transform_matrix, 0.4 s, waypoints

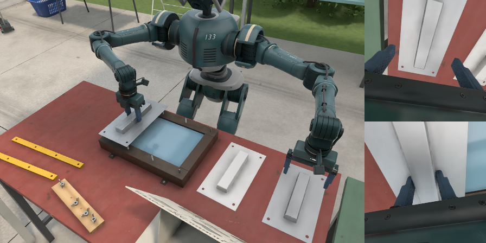R 474 -121 100, 0 0 -100, 4 100 0, 41. L 485 565 122, 1 0 -100, -2 -100 0, 110. Base. Camera 1119 521 842, -63 -40 -66, -49 87 -5
right matrix: -0.999 0.035 0.001 0.474 0.035 0.999 0.003 -0.121 -0.001 0.003 -1.000 0.100; gripper: 0.041
left matrix: 1.000 -0.015 0.007 0.485 -0.015 -1.000 0.004 0.565 0.007 -0.005 -1.000 0.122; gripper: 0.110
base: 0.000 0.000 0.000

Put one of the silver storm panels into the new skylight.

right matrix: -0.999 0.036 0.000 0.475 0.036 0.999 0.002 -0.121 0.000 0.002 -1.000 0.098; gripper: 0.031
left matrix: 1.000 -0.015 0.007 0.484 -0.015 -1.000 0.004 0.566 0.007 -0.004 -1.000 0.123
